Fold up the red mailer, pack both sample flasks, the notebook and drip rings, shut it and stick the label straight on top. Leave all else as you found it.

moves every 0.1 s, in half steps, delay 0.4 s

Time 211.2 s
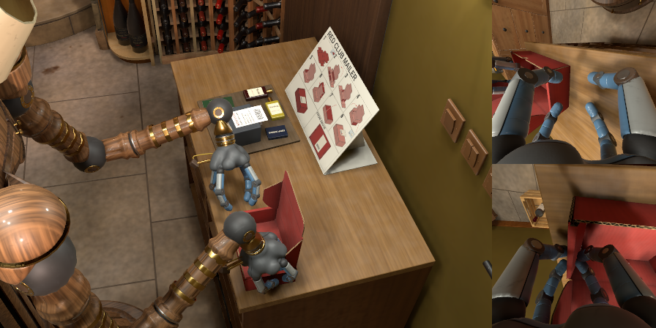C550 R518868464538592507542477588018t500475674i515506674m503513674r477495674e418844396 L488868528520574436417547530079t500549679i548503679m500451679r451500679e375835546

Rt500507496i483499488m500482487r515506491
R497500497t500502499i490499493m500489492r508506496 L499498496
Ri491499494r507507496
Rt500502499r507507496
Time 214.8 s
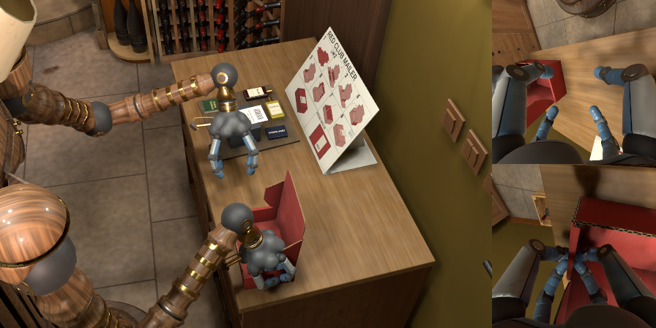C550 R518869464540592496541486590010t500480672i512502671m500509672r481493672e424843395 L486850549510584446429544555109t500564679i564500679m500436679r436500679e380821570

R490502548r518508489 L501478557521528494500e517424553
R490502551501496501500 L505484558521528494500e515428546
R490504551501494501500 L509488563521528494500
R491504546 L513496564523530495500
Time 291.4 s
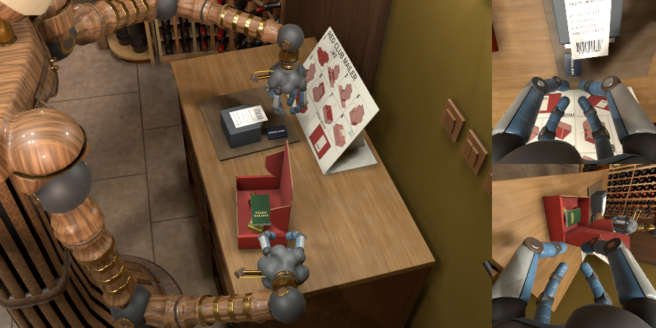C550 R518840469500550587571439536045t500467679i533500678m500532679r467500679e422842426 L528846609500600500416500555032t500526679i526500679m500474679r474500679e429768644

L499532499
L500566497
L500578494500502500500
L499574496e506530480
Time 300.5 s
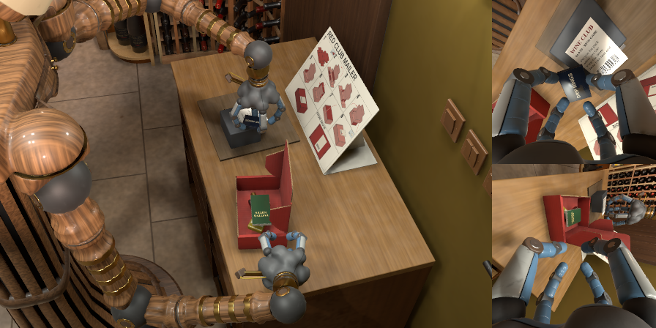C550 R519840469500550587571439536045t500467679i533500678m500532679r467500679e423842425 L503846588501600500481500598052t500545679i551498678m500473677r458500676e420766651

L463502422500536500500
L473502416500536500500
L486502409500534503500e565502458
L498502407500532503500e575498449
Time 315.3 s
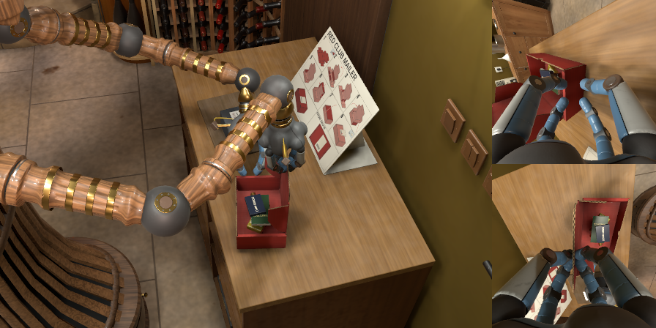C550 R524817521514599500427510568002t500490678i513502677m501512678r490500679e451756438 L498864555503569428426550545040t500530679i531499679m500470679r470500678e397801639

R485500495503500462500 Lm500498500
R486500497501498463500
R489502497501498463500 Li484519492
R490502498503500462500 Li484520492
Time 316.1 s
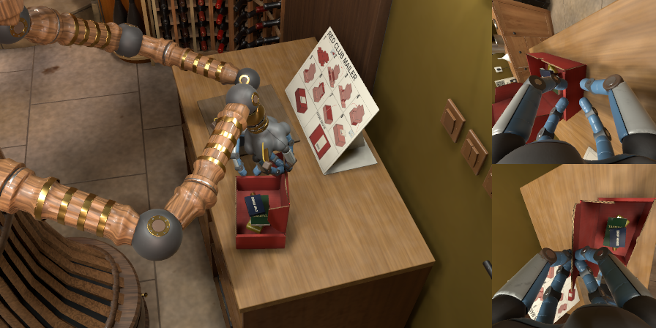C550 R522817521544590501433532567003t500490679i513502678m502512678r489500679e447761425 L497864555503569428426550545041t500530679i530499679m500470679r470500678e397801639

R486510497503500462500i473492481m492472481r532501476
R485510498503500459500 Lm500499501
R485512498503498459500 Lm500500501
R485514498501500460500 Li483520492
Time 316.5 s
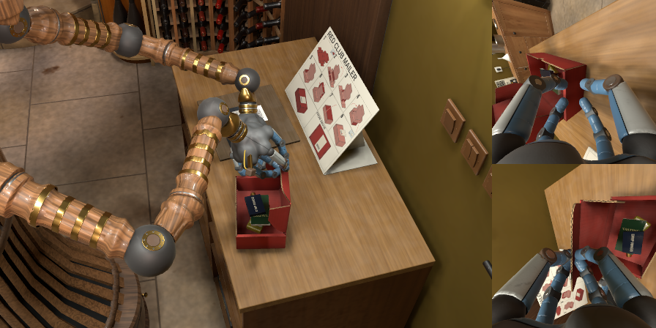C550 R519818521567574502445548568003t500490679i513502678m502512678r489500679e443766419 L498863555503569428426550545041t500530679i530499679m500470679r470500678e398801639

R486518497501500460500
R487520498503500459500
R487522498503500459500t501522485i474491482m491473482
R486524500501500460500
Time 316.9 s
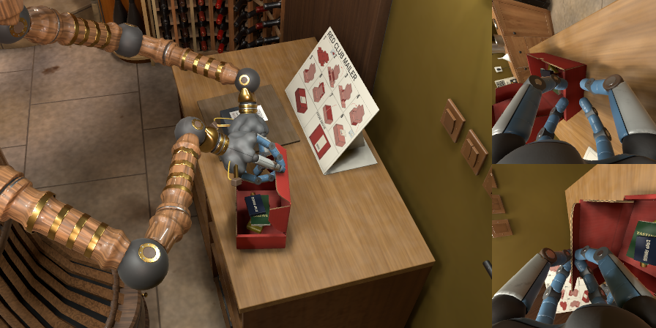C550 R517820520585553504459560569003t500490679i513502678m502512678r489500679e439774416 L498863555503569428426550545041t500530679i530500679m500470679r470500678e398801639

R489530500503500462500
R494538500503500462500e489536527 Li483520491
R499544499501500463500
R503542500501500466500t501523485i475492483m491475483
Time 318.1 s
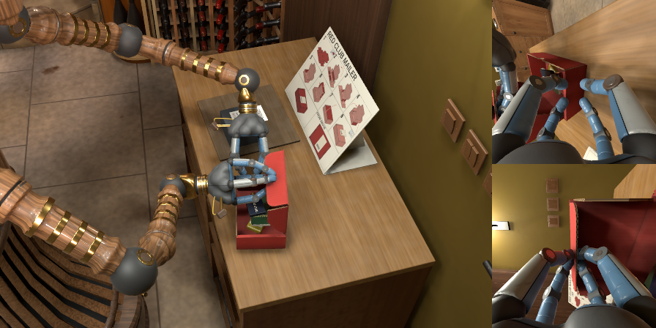C550 R511831520600493504502570571002t500490679i512500678m501512678r490499679e431794423 L498863554503569427426550545040t500530679i530500679m500470679r470500678e398801639

R472502496496500539500
R473504498497500538500t501517489i480493487m496480487r525502483
R485506498499500525500t500506497i493497496m497493496r509501495
Rt500499500i501500500m500501500r499500500
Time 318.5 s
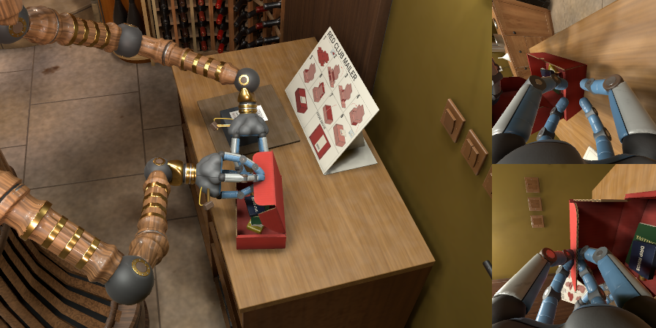C550 R503829520598517504485569570002t500490679i512501678m501512678r490499679e430791416 L498863554503569427426550544040t500530679i530500679m500470679r470500678e398801639

Rt500499500
Rt500498500i501499500m499501500r498500500 Lm500499500
Rt500498500i501499499m499501499r498500500
Rt500494500i505499499m499505499r494500500
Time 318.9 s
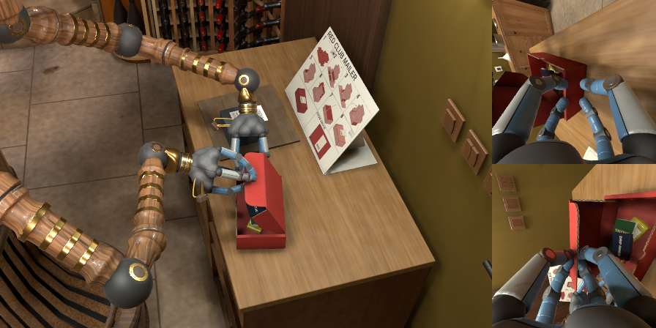C550 R497829520592538505470565570003t500489679i513501678m502512679r489499679e430790414 L498863554503569427426550544040t500530679i530500679m500470679r470500678e398801639

Rt500486500i513498499m498512499r488501499
R499500499t500486499r487501499
Rt500488499i507499501m499506501r488502499
R494500500500500503500t500497500i500500502r492502500e504494502
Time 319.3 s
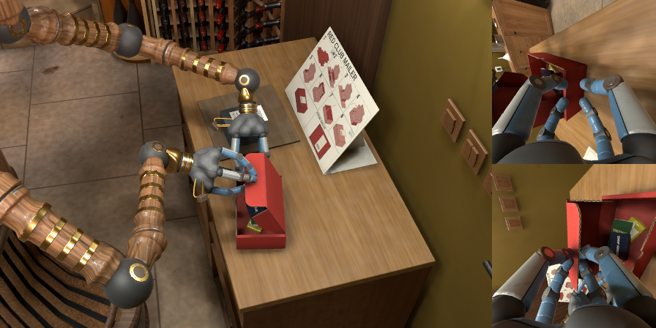C550 R497830520592540504469565570008t500487679i516502679m502515679r487499679e430790414 L498863554503569427426550545040t500530679i530500679m500470679r470500678e398801639

R472498499498500507500t500504499i497500499m500496499r504501499
R452494498498500513500t500508498i494500497m500493496r510501497
R462480500499500523500t500498500i505500499m500504499r500500499
R483466502499502531500t500477502i525500502m500525502r478500502
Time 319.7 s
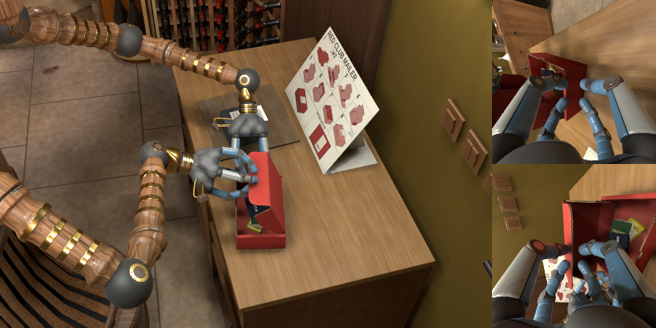C550 R497830520591540504468565569034t500472678i527500678m500525678r474499678e430790413 L498863554503569427426550545040t500530679i530500679m500470679r470500678e398801639

R501458504499502534500t500469502i537500503m500537503r463500503
R512454508499500534500t500475500i531500501m500533501r467500501
R515452508497500535500t500483500
R515454508497500535500t500491499
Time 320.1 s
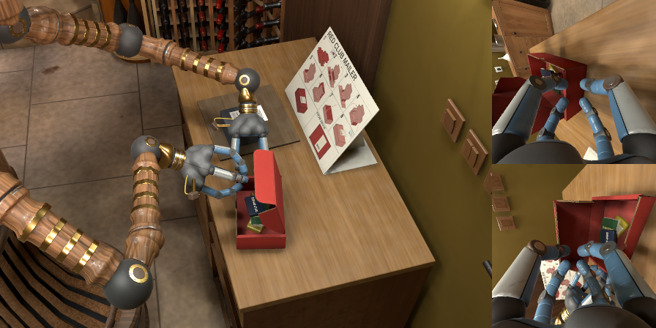C550 R490828519587549504462561569026t500476677i524500677m500521676r477500676e430789413 L498863554503569427426550545040t500530679i530500679m500470679r470500678e398801639

R518460505499500534500
R523468504499500534500
R525480504499500534500
R530490502499500534500
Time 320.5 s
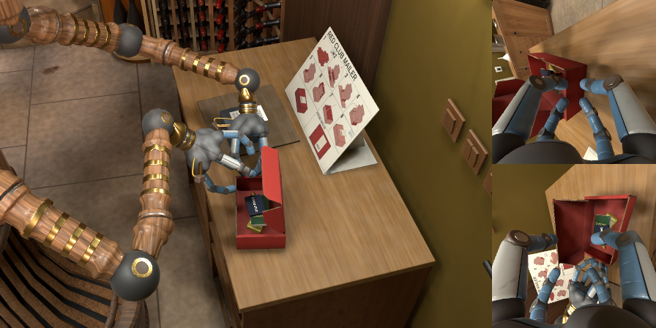C550 R491820521571570503447550568095t500443679i559500679m500558679r441500679e435783416 L498863554503569427426550545040t500530679i530500679m500470679r470500678e398801639

R531494501499500534500
R533496500499500534500e522470532
R534498501499500534500
R534498501499500534500
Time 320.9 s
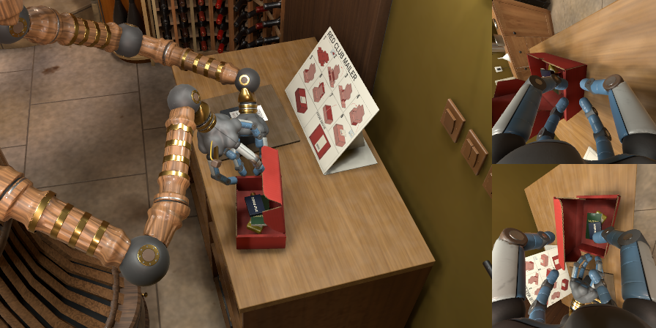C550 R495813522550586502436536568103t500438678i561500679m500561679r438500679e440777421 L498863554503569428426550545040t500530679i530500679m500470679r470500678e398801639

R531498501499500534500
R530498500499500531500e521460543
R518498499501500518500e515466525
hold
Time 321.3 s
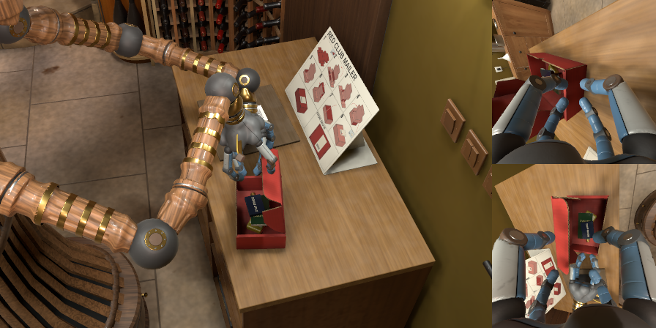C550 R501813522525597501429518568103t500438678i561500679m500561679r438500679e444771429 L498863554503569428426550545040t500530679i530500679m500470679r470500678e398801639

hold
Lm501500501
hold
hold
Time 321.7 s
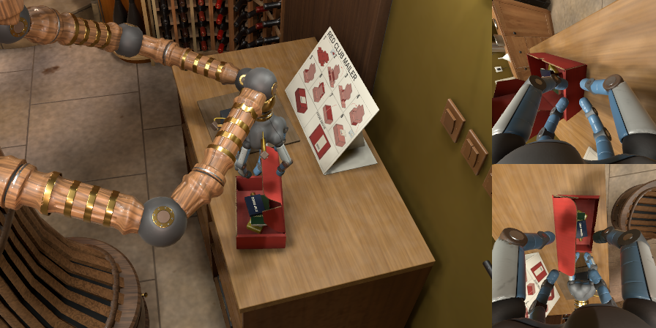C550 R507813523503600500426502567103t500438678i561500679m500561679r438500679e448763437 L498863554503569427426550545040t500530679i530500679m500470679r470500678e398801639

R499502501
R499504501 Lm500499501
hold
hold
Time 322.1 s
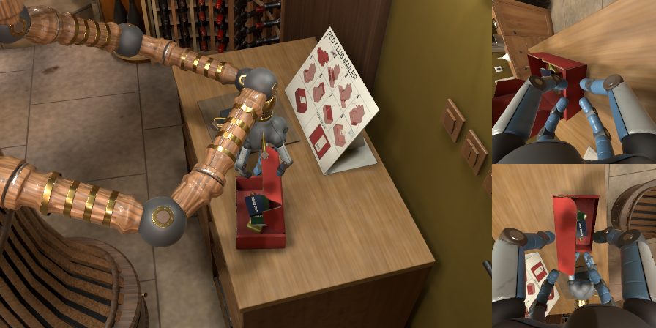C550 R507813522504600500426502567103t500438678i561500679m500561679r438500679e448763437 L498863554503569428426550545040t500530679i530500679m500471679r470500678e398801639

Li483520490
Lm500499500
R516500499
R542502499500502500500
R562506499 Li482520491
R564508501 Lm500498501
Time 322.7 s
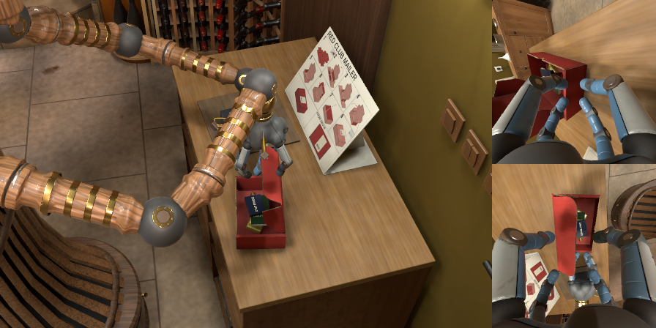C550 R507813523504600500426502567103t500438678i561500679m500561679r438500679e448764437 L498863555503569427426550544040t500530679i530500679m500471679r470500678e397801639

R547510500499502499500
R514514498
R490518498
R479518498 Li482520491
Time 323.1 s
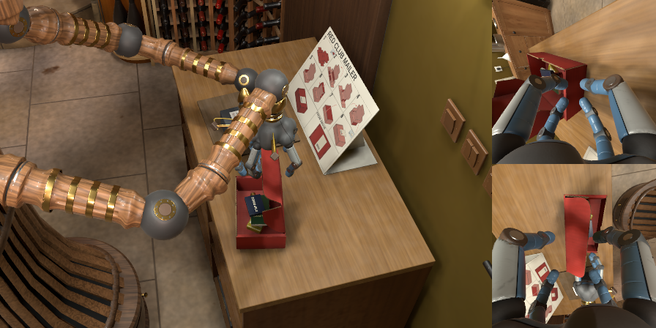C550 R515814523503600500427502568103t500438678i561500679m500561679r438500679e450761441 L498863554503569428426550544040t500530679i530500678m500471679r470500678e397801639

R479518498501500499500
R479516498
R476520498m499501500
R470528498e493518487 Li482520491
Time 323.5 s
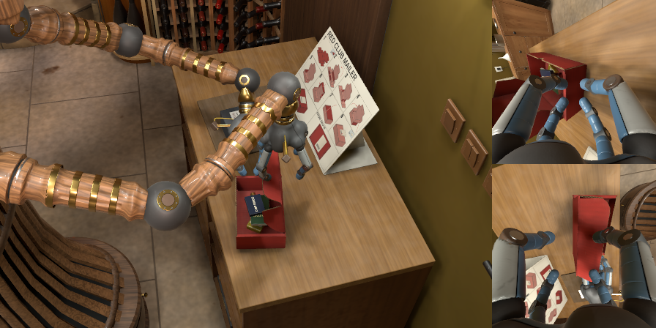C550 R520817523503600500427502569103t500438678i561500679m500561679r438500679e450761445 L498863555503569427426550544040t500530679i530500679m500470679r470500678e397801639

R466534499i501500500
R466536499
R468540497
R470540498
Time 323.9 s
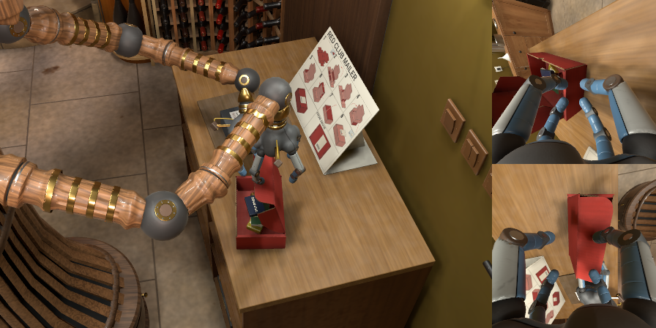C550 R515821523504600500427503569103t500438678i561500679m500561679r438500679e448766441 L498863554503569427426550545040t500530679i530500679m500470679r470500678e397801639

R473542498
R477546499
R480548499i501500501m500500501 Li481520491
R482548498
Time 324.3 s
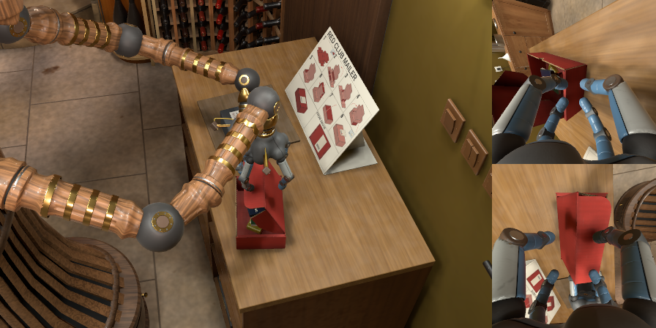C550 R508829523504600500427503569103t500438678i561500679m500562679r438500679e446771437 L498863554503569427426550544040t500530679i530500679m500470679r470500678e397801639

R487538498e493516496 Lm499499501
Ri499498500
hold
hold
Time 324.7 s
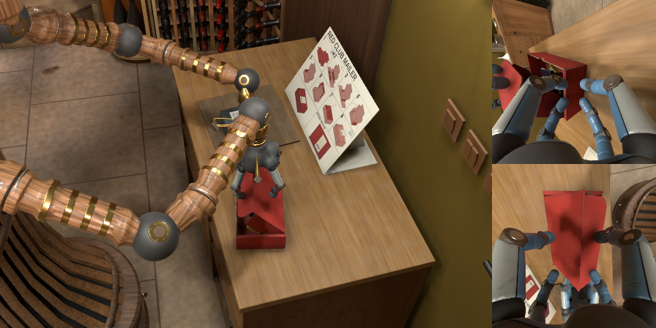C550 R502839522503600500427502569104t500438678i562501679m500562679r438500679e443778436 L498863554503569427426550544040t500530679i530500679m500470679r470500678e397801639

Ri498497500
R501508499m498498499 Li482520490m500498500
R500518497i497497499
R500526497i497496499m497498499
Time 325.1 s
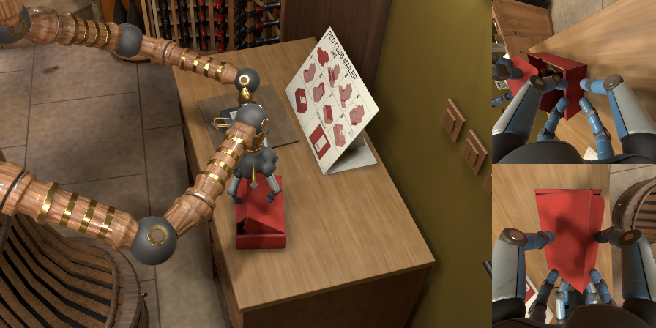C550 R500843522503600500427502569105t500438678i563502679m501563679r438500679e442780435 L498863554503569427426550545040t500530679i530500679m500470679r470500678e398801639

R503528497i497496500
R503528497
R503528497i496496500m498498500
R500526497500500494500m497497500 Li483520491m500499501
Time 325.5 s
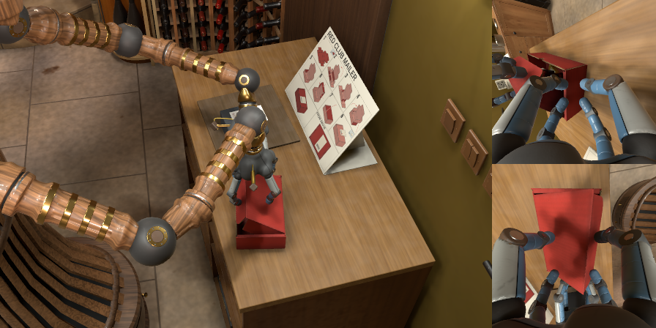C550 R500846522503600500427502569105t500438678i563501679m501563679r438500679e442781435 L497863554503569427426550545041t500530679i529500679m500470679r470500678e398801639

R494524497500500486500
R494518497502500485500
R497510497500500492500i495496500 Lm501499501
Rm497497500r501501501
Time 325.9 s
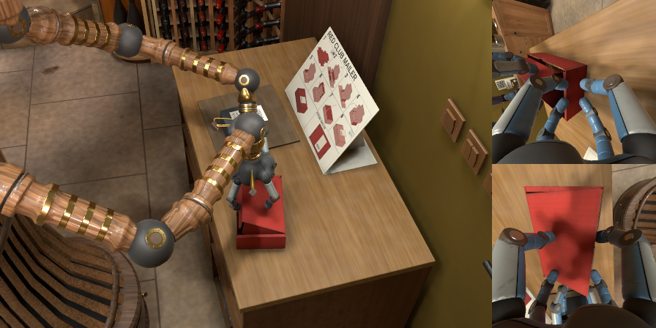C550 R500852522503600500427502569105t500438678i563501679m501563679r438500679e440784435 L497863554503569427426550545041t500530679i529500679m500470679r470500678e398801639

Rr502501501 Li484519491
Rm498496500
R503504497499500499500t500494500i503496500m498503500r495502500 L497514497506504497500
R502508496500500497500t500492500i505496500m498506500r492502500 L499502490506506497500
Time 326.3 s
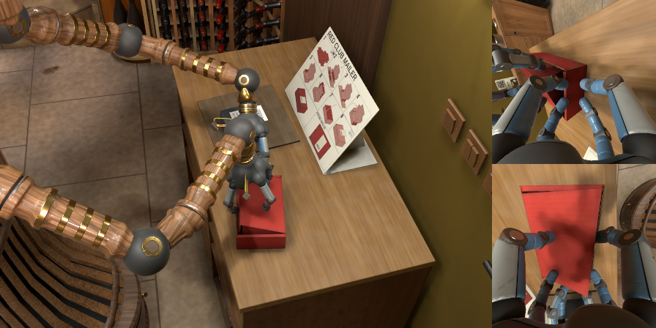C550 R498854522510599501428507569104t500438678i562500679m500563679r437499678e438787432 L498863554503569428426550545040t500530679i529500679m500470679r470500678e398801639

R497512494500500500500t500495501i504496500m497505500r494502501 L498482489m501499501
R490514495498500504500t500493500i509496499m497510499r489501500 L497456491i496502498m500499500
R486514497498500507500t500496500i506500499m498506499r493502500 L499428501500500497500t500494500i504486506m500501500r505500501e505474520
R487516498498500507500t500491500i510502500m500510500r487502500 L500410511493494496500i506484508r510500501e495476527
R493514498498498507500t500491500i509503500m502508500r487502500 L500408527486490497500t500494500i504489505r505500500e482486528
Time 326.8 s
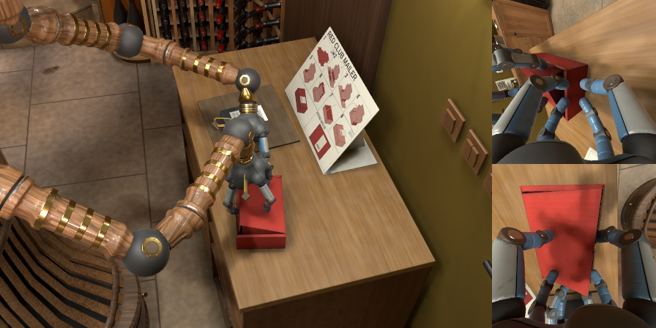C550 R498855522512599501428508569112t500433678i565500679m500565679r434500679e437788432 L498863554502569428427550546040t500530679i523510676m500470679r470500678e399801639

R494514500498498507500t500491500r488502500 L500418547485488498500t500494500i499495502r507500500
R496512498t500497500r491502500 L500440568485488498500t500496498i496498498m500507497r506500497
Ri501501500m501501500 L500468588485488498500t500489494i484499491m500519491r518500491
R499504499r497501500 L497490599486490497500t500499500i500499500m500505500r501500500e460510518
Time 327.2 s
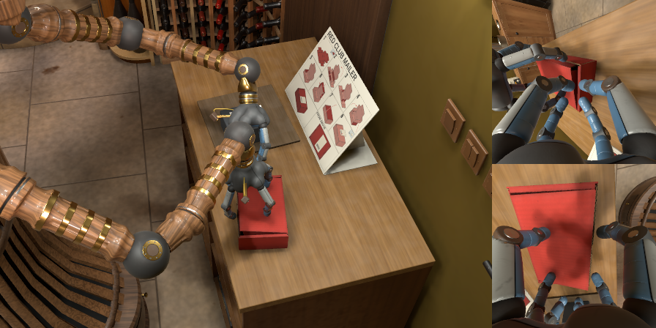C550 R497858522509600501428506569128t500427679i573497679m498574678r425500679e436789432 L498849554505569427427552544036t500526679i520505677m500470679r474500680e397797644

Rt500501500r499500500 L494500602487492498500e465506516
Rr501500500 L495504600489492500500i508500505m500496504e473506512
Rt500503500i496500500m500496500r503499500 L495504600490492498500t500498499i498500499m500502499r502500499e477504511
Rt500507500i490500500m500490500r510499501 L495502600490490498500t500501500i501500500m500502500r499500500e481500509
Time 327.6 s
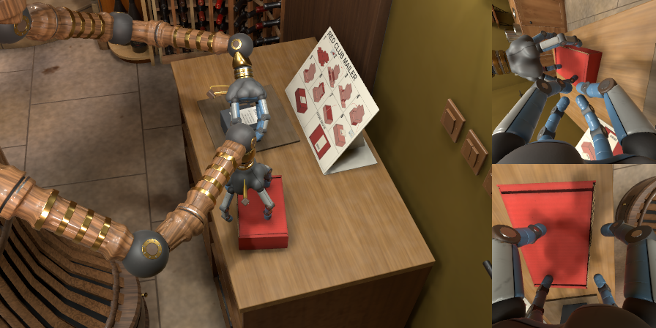C550 R496860522506600501428504569141t500419679i580499679m500580679r415501679e436790432 L499836569513560421424557531021t500518677i516500676m500477676r484500676e388798650

Rt500511500i484500500m500484500r517499501 L494502599490490498500i501500501e486498508
Ri488500500m500488500 L494502599490492498500t500502501r497500501e496496507
Rt500502500i497500500m500497500r513500500 L497502599490492498500e504492507
Rt500497500i505500500m500505500r505500500 L504506598492492500500e517482506
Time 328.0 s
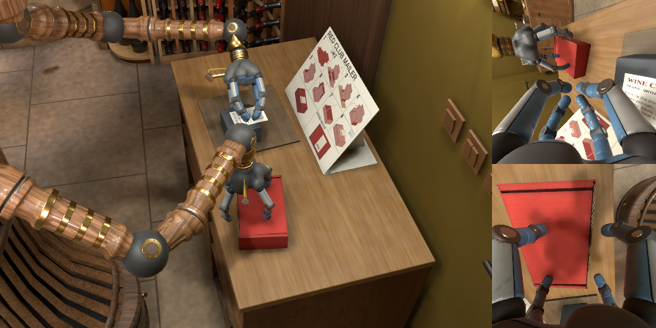C550 R496860522506600501428504569140t500420679i579500679m500579679r415501678e436790432 L498836592520553417424561521021t500519678i519500678m500479678r482500678e380799654

Rt500495500i508500500m500508500r501500500 L512514595494494500500e537472501
Rt500495500i508500500m500507500r499500500 L520528583497496500500e557468493
Rt500499500i504500500m500504500 L526542563e576466481
Rt500495500i507500500m500507500r494500500 L523550533e573474473
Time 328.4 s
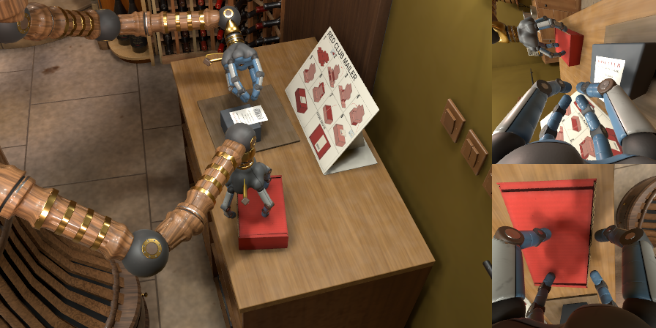C550 R496860522506600501427504569116t500430679i566500679m500566679r425500679e436790432 L498836615526545415423563510021t500520679i520500679m500480678r481500678e376799656

Ri506500500r493500500 L514552506e555488471
Rt500495500r492499500 L506554489e541500470
Rr491499500 L502552482e535504470
Rt500499500 L502538485e531500474
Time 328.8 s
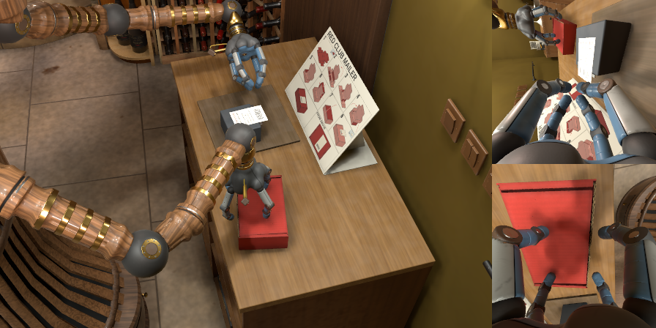C550 R496860522506600501427504569129t500425679i574500679m500574679r426500679e436790432 L502843634529541414423564505021t500520679i520500679m500480678r480500679e386793655

Rr494499500 L500516492
L499502496501500499500
hold
Rt500501500r496500501
